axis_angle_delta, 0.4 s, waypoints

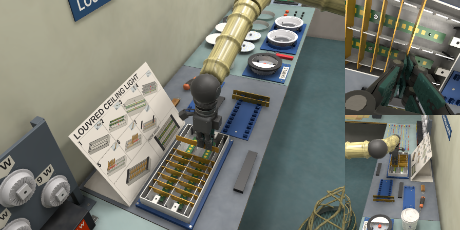R 693 93 85, 0 0 -100, -12 -99 0, 1. Camera 515 742 812, 31 -69 -66, -94 -34 -8

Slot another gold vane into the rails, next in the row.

position: 0.0 0.0 -1.1; gripper: 0.0
